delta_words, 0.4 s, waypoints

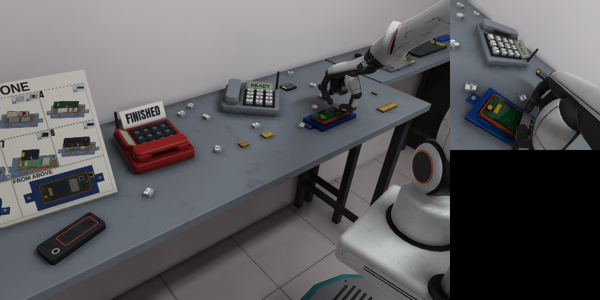R 377 577 1103, 0 100 0, -58 0 81, 15, tips 24 40 155, 25 91 157, 9 64 89, -14 61 80, -31 59 73. Base. Camera 616, 1 56 83, 100 -2 0

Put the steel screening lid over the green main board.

R left 1 down 8 near 2 tipnear 2 tipleft 3 close 15t501507498i501494498m500500500r500500500l501500500 B500500500
